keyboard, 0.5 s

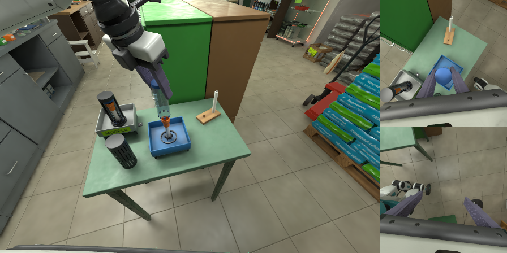R 442 234 84, 0 100 0, 100 0 -4, 128. L -85 232 351, 19 94 29, 83 0 -55, 41. Base. Camera 1345, 0 74 67, 100 0 0

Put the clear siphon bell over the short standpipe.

L> f24 s1 x40
